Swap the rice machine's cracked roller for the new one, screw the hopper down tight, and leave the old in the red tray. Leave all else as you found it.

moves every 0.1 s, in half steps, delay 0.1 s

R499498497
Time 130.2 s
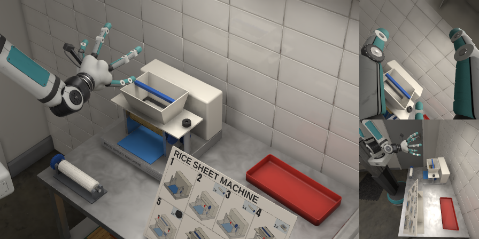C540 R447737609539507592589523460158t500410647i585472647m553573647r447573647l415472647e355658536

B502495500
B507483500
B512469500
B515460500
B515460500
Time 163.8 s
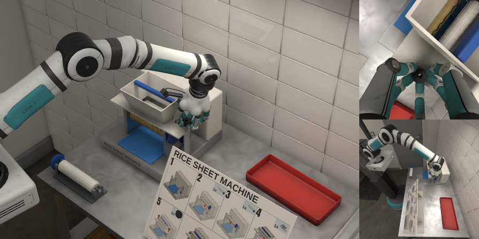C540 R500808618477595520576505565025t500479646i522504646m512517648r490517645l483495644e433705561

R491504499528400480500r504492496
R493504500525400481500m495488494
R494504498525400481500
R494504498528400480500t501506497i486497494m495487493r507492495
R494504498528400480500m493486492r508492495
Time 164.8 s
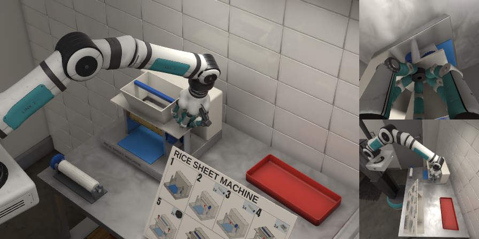C540 R500807618477595521415470544025t500481644i519506643m511518647r486517648l480495647e433704561

hold
R494504498502502504500t500504499i493499498m496490495r508494495l507503497
R496504499503504507500t500501499i497499499m498497498r503498498l502501499
R497504498503504507500t500500499i501500500m500501500r500501500l499500500
R497502498500512507500t500499500r499500500
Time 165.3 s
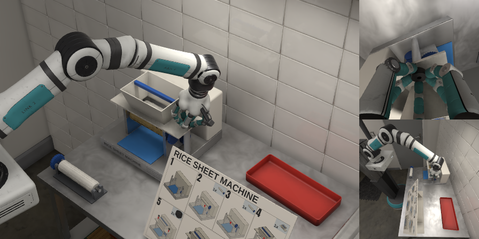C540 R500807618476595521415469543026t500480645i519506644m511518647r486518648l480495647e433704560

R499496494493546517500i501499500m501500500r499500500
R502492494484580528500t500499501i501499500m501500500r499501500l499499500
R503490492477596530500t500497500i503499500m502502500r498502500l498498500
R503492492474598531500t500494500i505495501m504505499r497505499l495497499
R501494496473598530500t500495501i505491502r498504499
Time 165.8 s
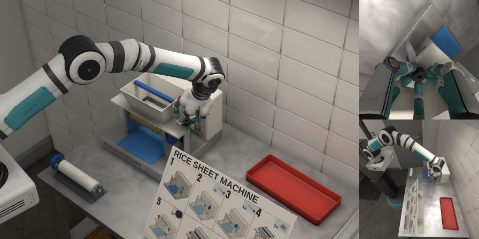C540 R500807617472593525455464582031t500478645i521505644m513519648r485520648l477494647e434706559

R499498497469596528500i504490502m502503499r499502499l497498500
R500498500469596528500i502492501
R498498499469596528500i501495501m500499500r501500500
R499498497469596528500t500499501
R499498497469598528500
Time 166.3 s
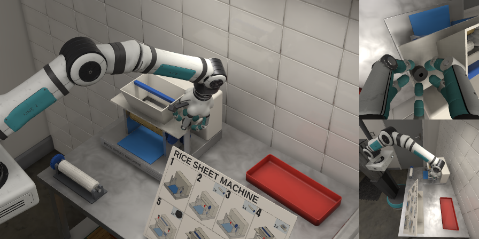C540 R500806617470592526547491588040t500473646i526493646m516523647r483523647l473491647e435707559

R499498497468598527500i500499501
R497498498468596527500
R498498499471596526500i500499500
R498498499471596526500
R499498497469598528500
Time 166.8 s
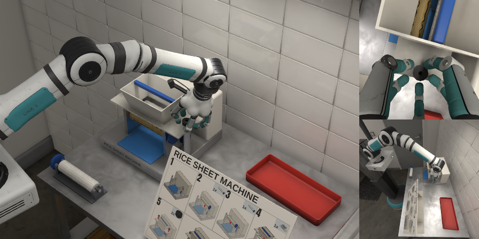C540 R500806617471592526595527512040t500472647i527492647m516522647r484523647l473491647e435707559

R499498497469598528500
R499498497469596528500
R497498498471596526500
R497498498469596525500
R498496499469596528500
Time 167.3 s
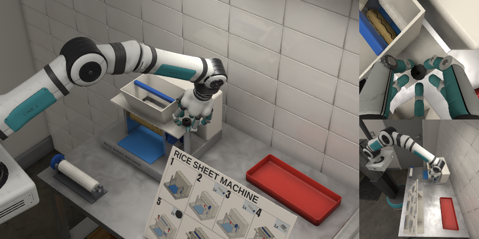C540 R500806617471592526554538425040t500472647i526491647m516522647r484523647l473491647e435707559

R498498499469598528500
R499500497468598527500
R498500499469594525500
R494504501469592520500
R492506502467592517500
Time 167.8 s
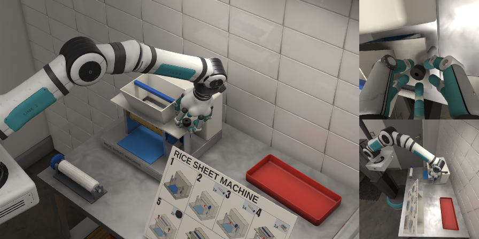C540 R500806617471592525463514408040t500472647i526491647m516522647r484523647l473491647e435707559

R492506504468590515500
R493506503479562510500
R496502499491526503500
R498498499
hold
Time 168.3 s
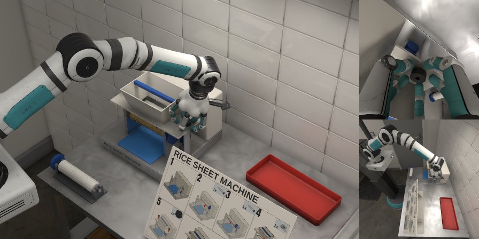C540 R499808618476595521415490448040t500472647i526491647m516522647r484523647l473491647e433705560

Rt500501500i499500500m500499500r501499500l501500500
Rt500505500i496501500m498496500r503496500l505501500
Rt500506500i495502500m497496500r503495500
Rt500506500i495502500m497496500r503495500l506502500
Ri495502500m496496500r503495500l506502500
Rt500500499i499500500m497496500r504495500l506502500
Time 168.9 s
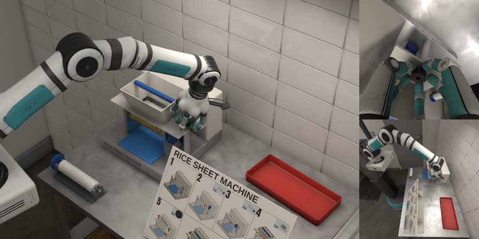C540 R499808618476595521415490448030t500477647i523493647m513518647r487518647l478493647e433705560

Rm497495499r504495499l501501499
Rt500505498i495502498m498497498r503496498l505502498
Rt500509497i490504495m495494496r504494495l509503495
Rt500510497i489504495r505493495l510504495
Rt500508497m495493496
R497498498509470494500l509502495
R498498496520430485500
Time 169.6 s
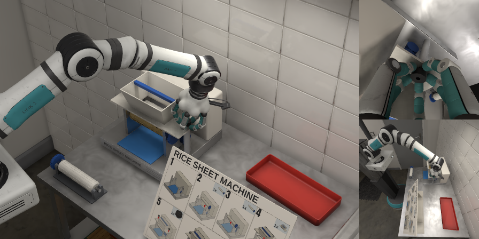C540 R499808618476595521417491445025t500478647i523494647m512516647r488516647l480493647e433705560

R498498499525408481500i488501495l509503495
R497498501524402478500i487496495m497493496r507494496l510505495
R496498502526400476500i486493495r507496496l509506495
R496496502527400477500m499494498r507497497l509507495
R497496505526400479500t500510495m499496498r506499498l509508495
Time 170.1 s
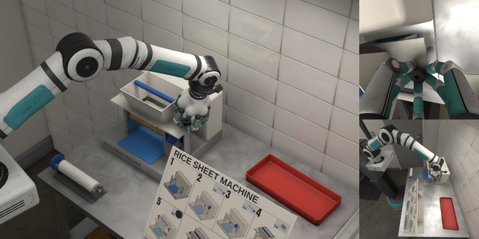C540 R499808617476595520481516403024t500476648i525503646m511515645r488513646l480491647e433704560

R497496505526400479500
R495496504528402480500i492498497m495494497r502497499l508503496
R496498502528402480500i491501497l508500497
R496498502526400479500i491502496r500494499l507499497
R493498503526400479500
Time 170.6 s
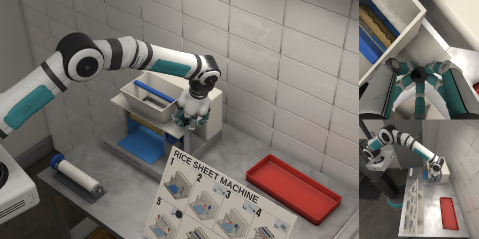C540 R500808617476595520569531435025t500477648i522500646m513516646r491515645l482495646e433705561

R493498503528402480500
R493500503528402480500m496490495r501495499l506500498
R493500503526402479500
R492500502526402479500
R492502502526400479500m497489495r503496498l504502499
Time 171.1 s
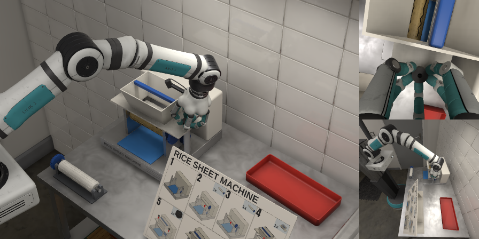C540 R500808618477595520593515534025t500478647i523503646m511518647r488515646l483493645e433704561

R492502502525400481500
R490502501525402481500
R491502499527402482500i489498495m498488494r505495497
R493502500528400480500
R493504500526400479500
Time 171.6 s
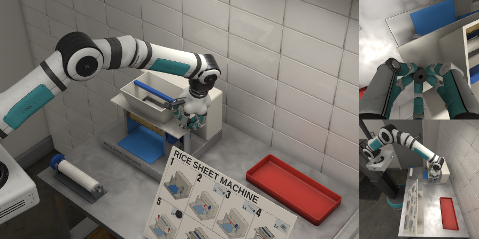C540 R500807618477595520535489593026t500480646i522504646m512519648r487516647l482494645e433704561

R493504500526402479500
R493504500525402481500t500505498i490497496m495489494r507494496
R493506500525402481500
R493506500525400481500
R493506500525400481500
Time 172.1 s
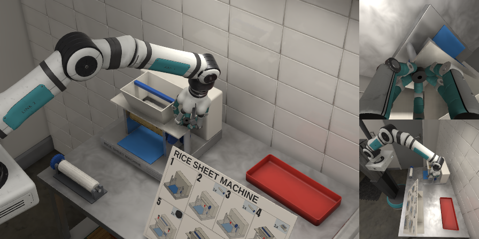C540 R500807618477595520436469570025t500479646i520503644m513516646r487515647l481493647e433704561

R493506500523420484500
R493506500513460492500t500506498i493498498m495492495r508494495
hold
Rt500506498i494497499m495492496r509494495l508503496
hold
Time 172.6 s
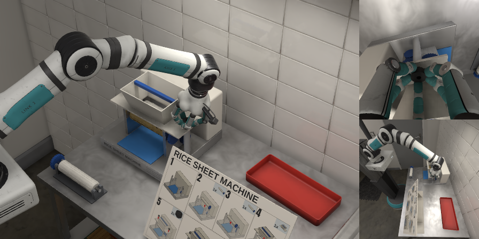C540 R499807618477595521409472529025t500479646i519503644m512516645r486515647l480492647e433704560

R496506499498506503500
R496504499492518502500
R496504499488528499500
R496502499486532496500
R496498499488528497500
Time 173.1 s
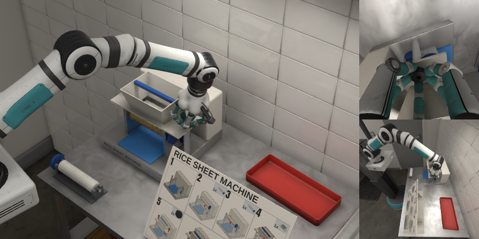C540 R499807618479596518413474541025t500479646i520502644m513515646r487516647l480493647e432703561

R496494499t500505498i494498498m494494496r508493495l509501496
R497488498
R498482496500502500500
R499474497m493494497
R502466494502500504500i495498499m493495497r506495497l508502497
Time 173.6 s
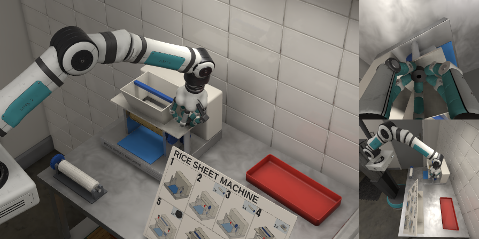C540 R499805618483597515418478553025t500478647i520501645m513515646r488515646l480492647e430700561

R504466493504500505500i494499498r505495497l508502496
R503480495
hold
hold
R514500486496516499500m493495496r505494496l509501495
